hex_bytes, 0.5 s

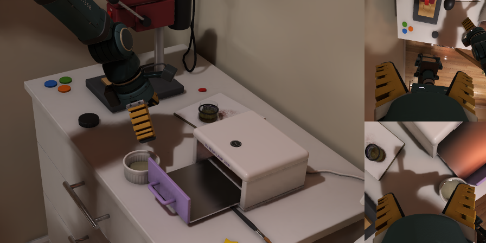R -46 669 1053, 39 92 4, -1 5 -100, 87. L -268 379 1199, 0 100 0, 53 0 -85, 87. Camera 751, 1 53 85, 100 -3 0

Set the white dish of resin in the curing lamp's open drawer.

710AF17CD6776ACAFF000800801800800800800009
